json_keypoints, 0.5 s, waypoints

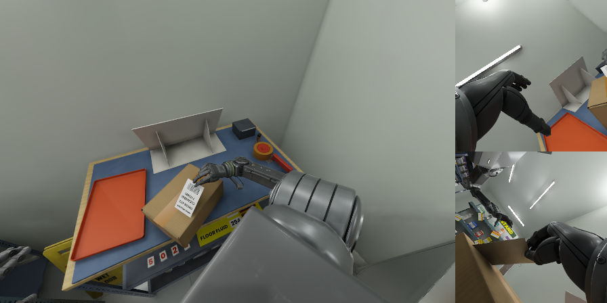R 388 -239 1039, 46 83 -32, -6 39 92, 0, tips 12 37 103, 20 46 104, 5 48 104, -9 36 47, -19 35 43. L 429 149 1142, 50 -60 -63, -42 47 -78, 81, tips 13 11 103, 18 -89 104, 3 -90 105, -11 -90 102, -24 -88 86. Base. Head -51 45. Camera 103 -63 1521, 44 -55 -71, -78 -63 0
{"right": {"points": [333.0, -338.4, 1077.6, 388.5, -242.7, 1030.1, 387.4, -235.0, 1048.5], "thumb": [12.5, 37.5, 103.0], "index": [20.0, 45.8, 104.4], "middle": [5.2, 47.7, 104.2], "ring": [-8.6, 36.0, 46.7], "little": [-18.5, 35.5, 42.6]}, "left": {"points": [369.0, 220.7, 1217.3, 407.7, 172.4, 1102.8, 449.6, 125.2, 1181.1], "thumb": [12.9, 10.7, 103.1], "index": [17.7, -89.2, 104.2], "middle": [3.5, -89.7, 105.2], "ring": [-10.5, -90.4, 102.0], "little": [-24.1, -87.5, 86.0]}, "base": [0.0, 0.0, 0.000], "head": [-0.890, 0.785]}

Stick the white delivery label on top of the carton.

{"right": {"points": [334.3, -348.9, 1054.6, 389.6, -253.4, 1006.5, 388.6, -245.6, 1024.9], "thumb": [11.6, 43.8, 100.3], "index": [19.2, 42.3, 103.2], "middle": [5.0, 44.6, 102.7], "ring": [-8.7, 36.1, 46.4], "little": [-18.2, 35.5, 42.8]}, "left": {"points": [368.9, 220.8, 1217.2, 407.7, 172.3, 1103.0, 449.4, 125.4, 1180.9], "thumb": [12.8, 11.0, 103.6], "index": [17.6, -88.4, 104.2], "middle": [3.5, -89.9, 105.2], "ring": [-10.4, -89.6, 101.9], "little": [-24.0, -87.6, 86.0]}, "head": [-0.892, 0.784]}
